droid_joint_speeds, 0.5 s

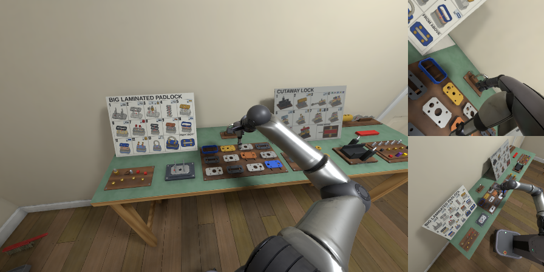R joints 162 99 40 113 -115 -85 40, 440 -413 141, 0 0 -100, 90 -43 0, 81, tips 13 -11 103, 20 89 104, 5 90 105, -8 34 56. Torso joints 713. Base. Head -32 40. Camera 122 -47 546, 65 -40 -64, -53 -85 0

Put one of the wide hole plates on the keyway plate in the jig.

[-0.29, 0.06, 0.11, 0.05, -0.08, 0.15, 0.04, 0.23, 0.000, 0.024, 0.002, 0.000, -0.030, 0.002, 0.000, -0.026, 0.000, 0.000, 0.000, 0.000, -0.008, 0.000, 0.000, 0.000, 0.00, 0.00]
